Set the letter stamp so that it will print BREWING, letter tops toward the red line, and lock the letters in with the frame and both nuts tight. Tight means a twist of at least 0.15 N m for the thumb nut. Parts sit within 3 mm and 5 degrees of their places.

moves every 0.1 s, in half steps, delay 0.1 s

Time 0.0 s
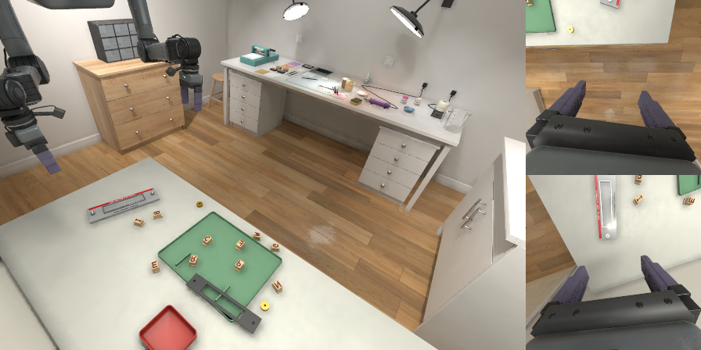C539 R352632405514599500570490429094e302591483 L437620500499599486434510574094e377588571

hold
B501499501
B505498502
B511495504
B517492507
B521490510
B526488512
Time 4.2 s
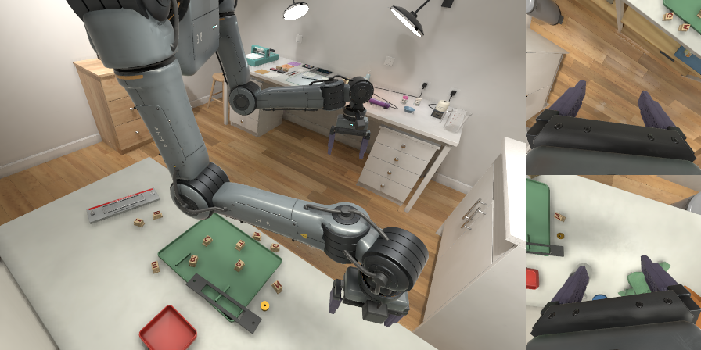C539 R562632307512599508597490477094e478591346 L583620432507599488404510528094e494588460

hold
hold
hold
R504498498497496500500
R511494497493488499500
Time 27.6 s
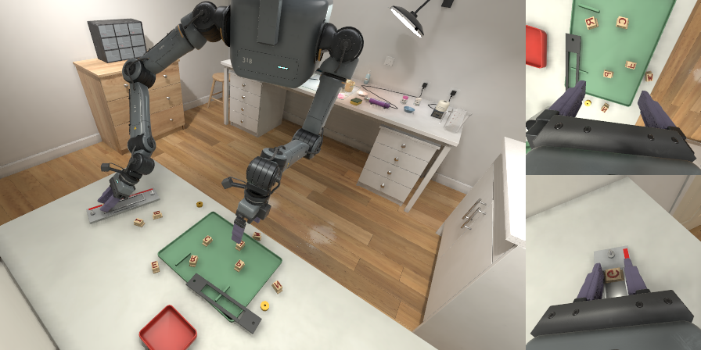C539 R367688417436565458443497582039e388593507 L502655373486599497551510585094e552623451

R501470499
R499460499
R499462499
R500474500
R501488501
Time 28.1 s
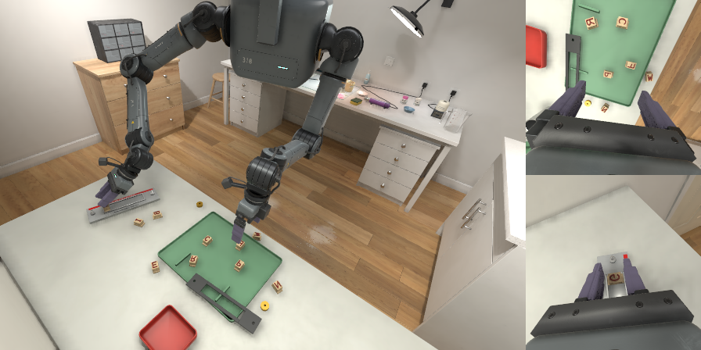C539 R367681417436565458443497582036e385590509 L502655373486599497551510585094e552623451

hold
hold
hold
hold
B500503504
B501513516
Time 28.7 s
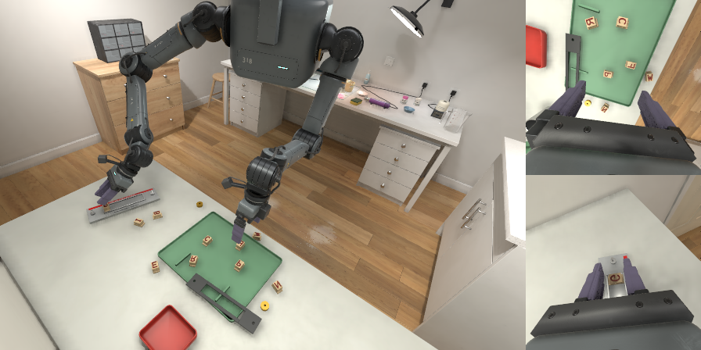C539 R367680417436565458443497582036e384589510 L503655373486599497551510585094e552623451

B501528532
B500541547
B500551558
B499556564
B499558566
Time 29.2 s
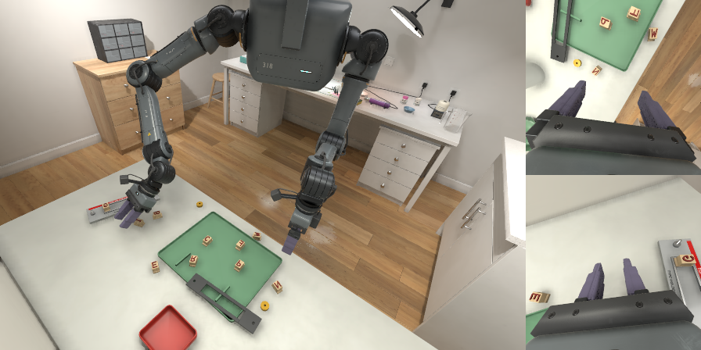C539 R409679383445565447429497570036e408589478 L550655365487599494534510593094e584623452

B499555564
B499549557
B500539546
B500527532
R493498499 B500513515
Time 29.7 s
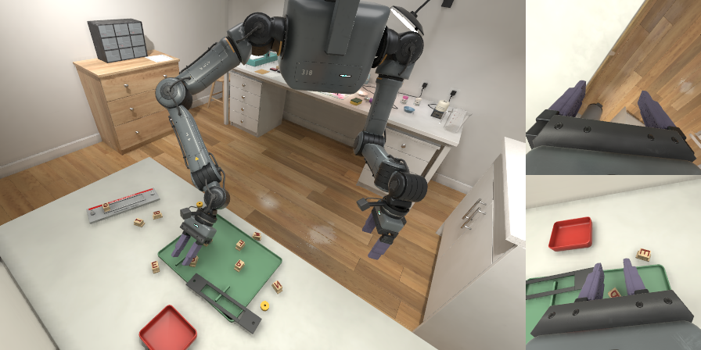C539 R457680359456565438417497556036e436589453 L599655367489599492516510598094e613623458

hold
hold
hold
hold
hold
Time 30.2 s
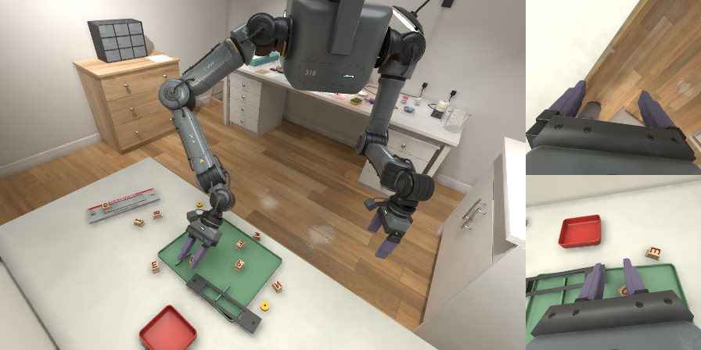C539 R460680357457565437416497554036e440589450 L601655368489599492515510598094e617623459

hold
R527500497500504500500
R559500494497510500500
R589500489497514500500
R600500488499516501500
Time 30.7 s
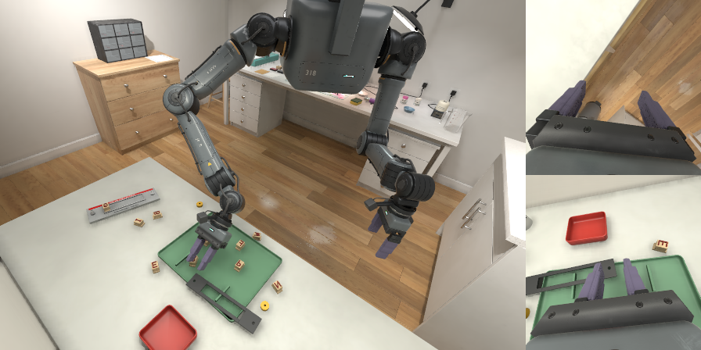C539 R468680356454564438419498558036e443592447 L602655368489599492515510598094e617623459

R607500486496518502500
R608500488496518502500
R608500488497518500500
R607500489499518501500
R607500489497518503500
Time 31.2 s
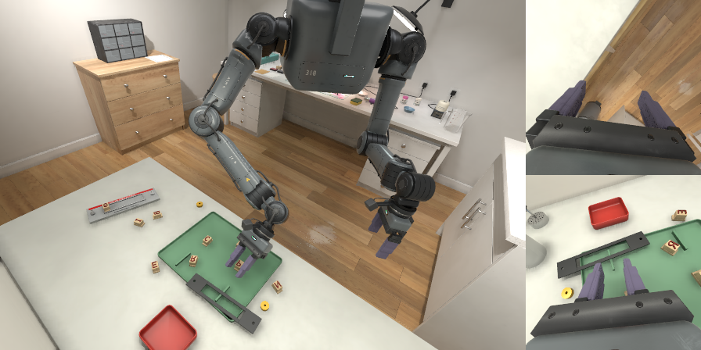C539 R498680353444562445430499571036e465602435 L602655368489599492515510598094e618623459

R608500488496518502500
R607502489497516500500
R599506490499516501500
R568518494499512501500
R535526497
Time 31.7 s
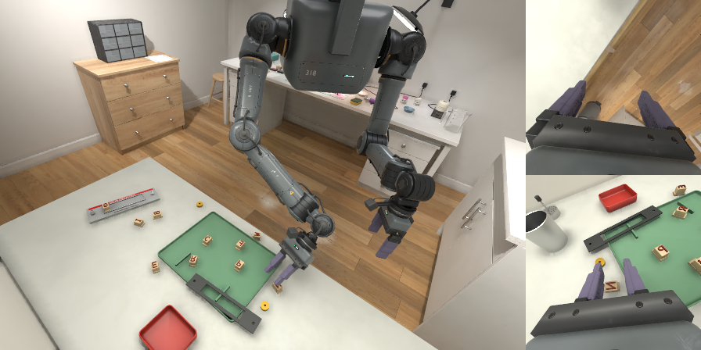C539 R526681350435560454442500582036e497607427 L602655368489599492515510598094e618623459

R510520501500502500500
hold
hold
hold
hold
hold
